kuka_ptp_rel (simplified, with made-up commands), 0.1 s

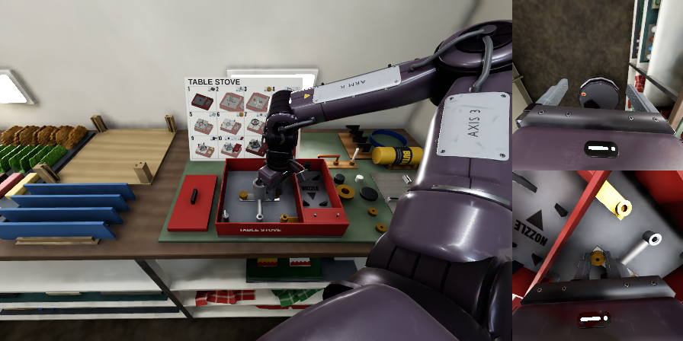R joints -38 123 25 114 -63 16 128, 426 -345 47, 1 0 -100, -12 99 0, 25. L joints 8 130 -13 117 -68 34 -19, 354 448 162, 0 0 -100, 71 -71 0, 110. Torso joints 621. Base. Head -36 43. Camera 121 -48 537, 59 -43 -68, -59 -81 0

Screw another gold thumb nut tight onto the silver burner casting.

R: GRIP(39.9)
